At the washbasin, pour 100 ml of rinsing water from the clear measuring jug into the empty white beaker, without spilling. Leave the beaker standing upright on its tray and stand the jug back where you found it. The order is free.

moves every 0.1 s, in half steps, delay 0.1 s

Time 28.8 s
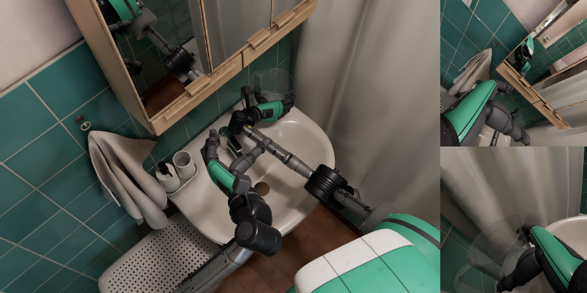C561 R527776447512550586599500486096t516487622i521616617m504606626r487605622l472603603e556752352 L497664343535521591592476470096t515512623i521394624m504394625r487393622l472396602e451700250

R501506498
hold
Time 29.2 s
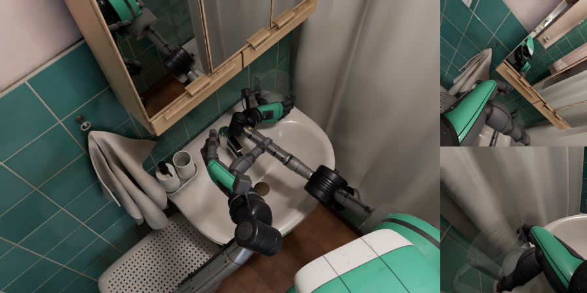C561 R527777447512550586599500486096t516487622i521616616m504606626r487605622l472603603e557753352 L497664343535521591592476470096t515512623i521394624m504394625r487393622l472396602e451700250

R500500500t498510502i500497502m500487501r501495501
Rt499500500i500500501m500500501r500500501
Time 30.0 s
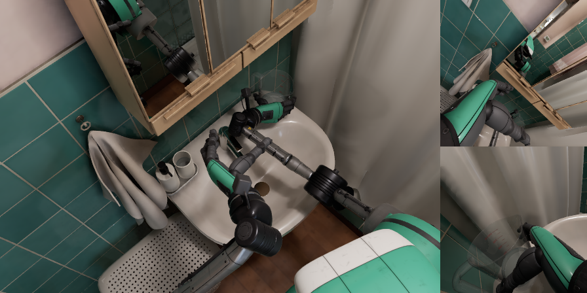C561 R527777447512550586599500486096t515482621i521620613m504610623r487610620l473605602e556753352 L497664343535521591592476470096t515512623i521394624m504394625r487393622l472396602e451700250

Rt504482486m500511491r501509494l498515488
Rt499490492m500507495r500507494
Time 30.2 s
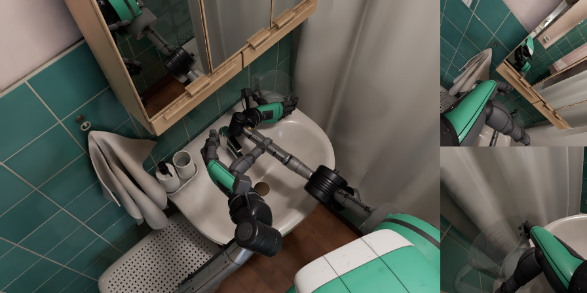C561 R527777447512550586599500486096t516473616i521627608m504620616r487619615l473612597e556753352 L497664342535521591592476470096t515512623i521394624m504394625r487393622l472396602e451700250

Rt498499498r500505496
Ri500501500
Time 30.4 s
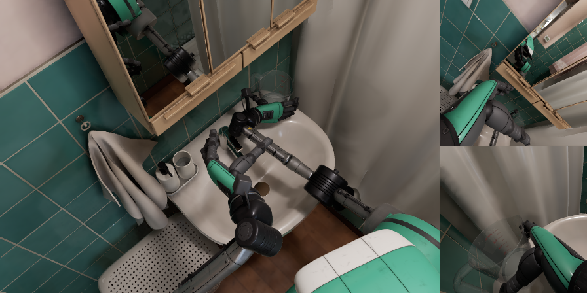C561 R527777447512550586599500486096t517466609i521629607m504624613r487622612l471619590e556753352 L497664342535521591592476470096t515512623i521394624m504394625r487393622l472396602e451700250

Rt499503502l500501499
hold
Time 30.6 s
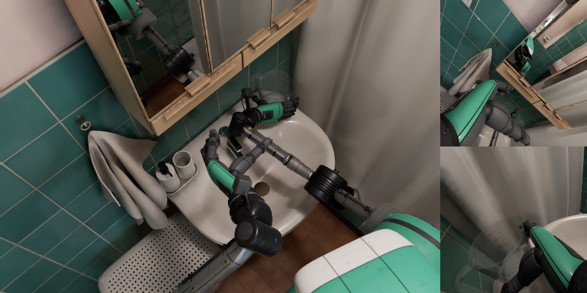C561 R527777447512550586599500486096t515468611i521630607m504624613r487624610l471620590e556753352 L497664342535521591592476470096t515512623i521394624m504394625r487393622l472396602e451700250

hold
Ri500499501
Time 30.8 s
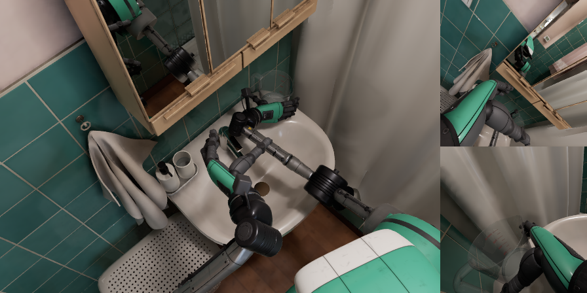C561 R527777447512550586599500486096t515469612i521630607m504624613r487625610l471620589e556753352 L497664342535521591592476470096t515512623i521394624m504394625r487393622l472396602e451700250

Ri500497502
Ri500496503
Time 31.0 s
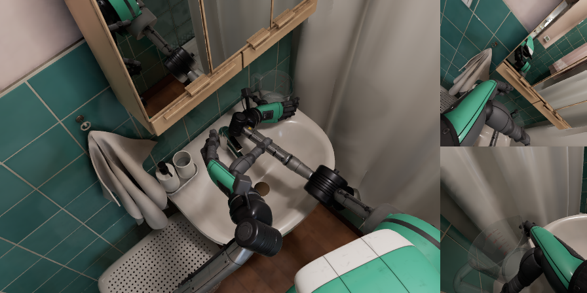C561 R527777447512550586599500486096t515469612i521629608m504624613r487625610l471620589e556753352 L497664342535521591592476470096t515512623i521394624m504394625r487393622l472396602e451700250

R498494492i500496504
R497488480i500497503
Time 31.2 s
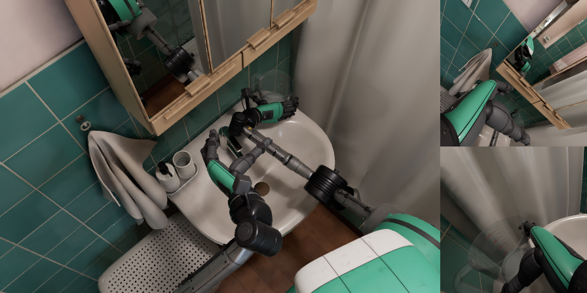C561 R527777447512550586599500486096t515469612i521627609m504624613r487625610l471620589e556753352 L497664342535521591592476470096t515512623i521394624m504394625r487393622l472396602e451700250

R498478466
R494468452
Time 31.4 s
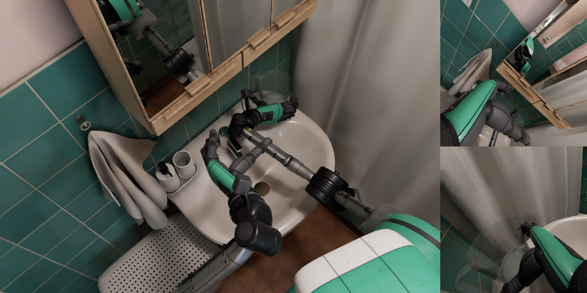C561 R526776444512550586599500486096t515469612i521625612m504624613r487625610l471620589e557755351 L497664343535521591592476470096t515512623i521394624m504394625r487393622l472396602e451700250

R493456438e521532493
R489444424e516528490
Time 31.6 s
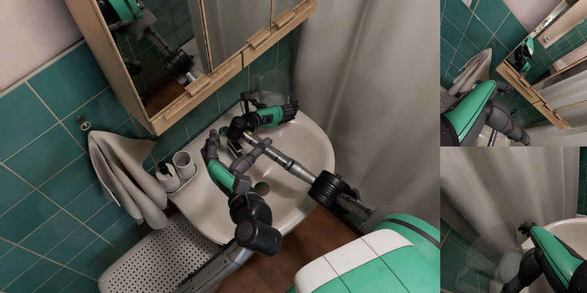C561 R526772439511550586599500487096t515470612i521624612m504624613r487625610l471620589e559759350 L497664343535521591592476470096t515512623i521394624m504394625r487393622l472396602e451700250

R489438422e492532467
R489436424e465534443
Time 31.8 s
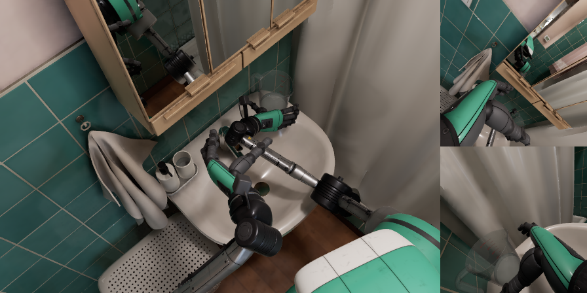C561 R525766431511550586599500487096t515470612i521624612m504624613r487625610l471620589e562762349 L497664343535521591592476470096t515512623i521394624m504394625r487393622l472396602e451700250

R494442434e458526438
R494450444e462514448
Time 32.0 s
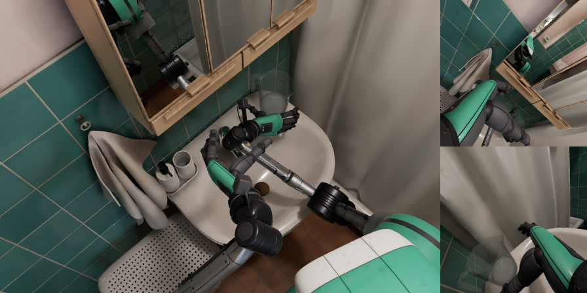C561 R523760423511550586599501487096t515470612i521624612m504624613r487625610l471620589e559766344 L497664342535521591592476470096t515512623i521394624m504394625r487393622l472396602e451700250

R497464462e473504466
Re486500485
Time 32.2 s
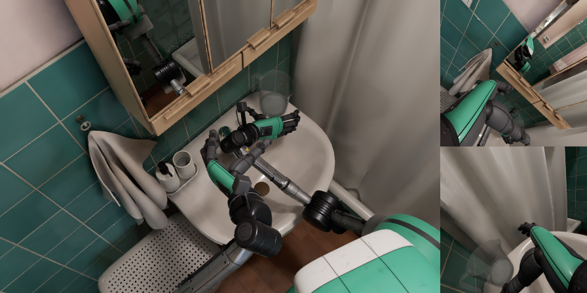C561 R523755418511550586599501487096t515470612i521624612m504624613r487625610l471620589e555767338 L497664342535521591592476470096t515512623i521394624m504394625r487393622l472396602e451700250

R501494498
L500500500
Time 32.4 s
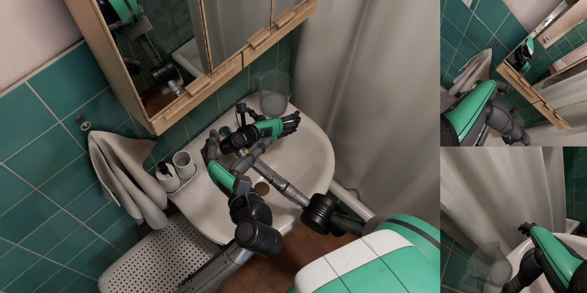C561 R523754417511550586599500487096t515470612i521624612m504624613r487625610l471620589e553768336 L497664342535521591592476470096t515512623i521394624m504394625r487393622l472396602e451700250

hold
hold
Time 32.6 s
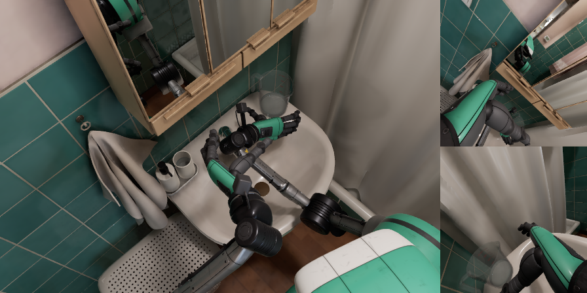C561 R523754417512550586599500487096t515470612i521624612m504624613r487625610l471620589e553768336 L497664343535521591592476470096t515512623i521394624m504394625r487393622l472396602e451700250

hold
hold
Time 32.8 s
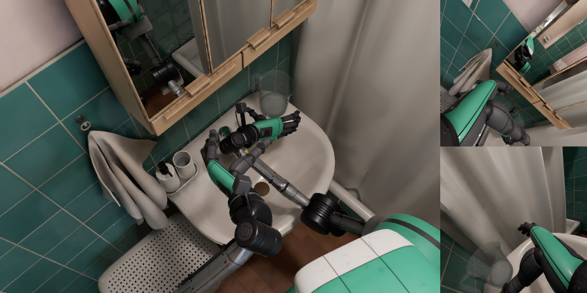C561 R523753417512550586599500487096t515470612i521624612m504624613r487625610l471620589e553767336 L497664342535521591592476470096t515512623i521394624m504394625r487393622l472396602e451700250

R500500500
hold
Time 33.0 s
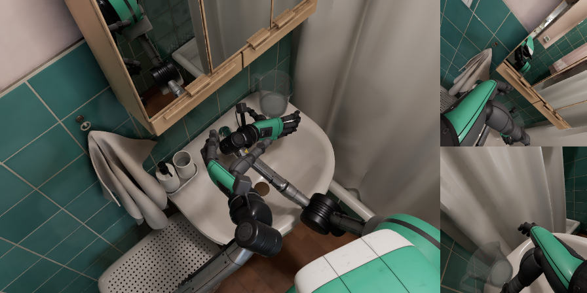C561 R523753417512550586599500487096t515470612i521624612m504624613r487625610l471620589e553767336 L497664342535521591592476470096t515512623i521394624m504394625r487393622l472396602e451700250

hold
hold
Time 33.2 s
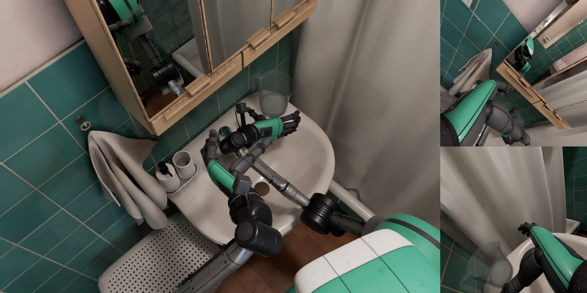C561 R523754417512550586599500486096t515470612i521624612m504624613r487625610l471620589e553767336 L497664342535521591592476470096t515512623i521394624m504394625r487393622l472396602e451700250

hold
hold
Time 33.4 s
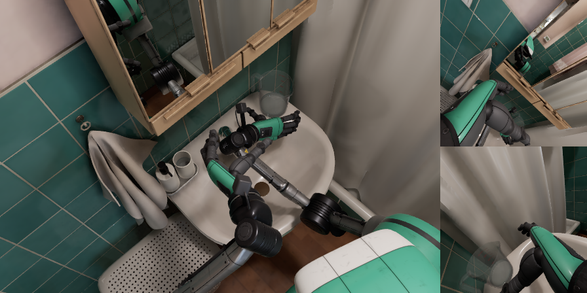C561 R523754417512550586599500487096t515470612i521624612m504624613r487625610l471620589e553767336 L497664342535521591592476470096t515512623i521394624m504394625r487393622l472396602e451700250

hold
hold
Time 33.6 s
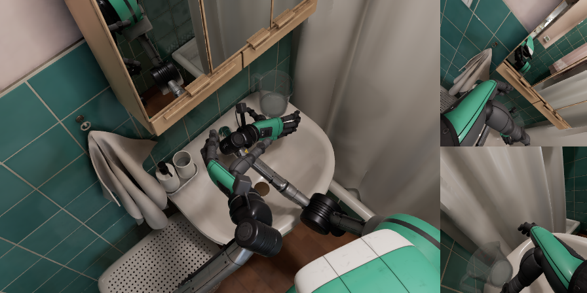C561 R523754417512550586599500487096t515470612i521624612m504624613r487625610l471620589e553767336 L497664342535521591592476470096t515512623i521394624m504394625r487393622l472396602e451700250

hold
hold
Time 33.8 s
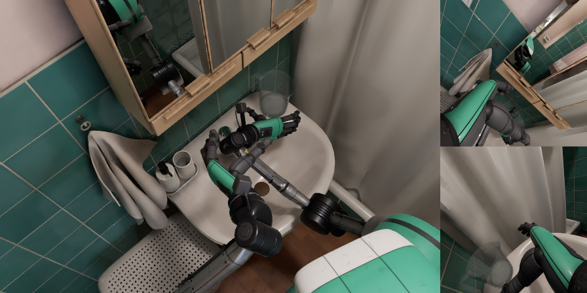C561 R523754417512550586599500487096t515470612i521624612m504624613r487625610l471620589e553767336 L497664342535521591592476470096t515512623i521394624m504394625r487393622l472396602e451700250

done
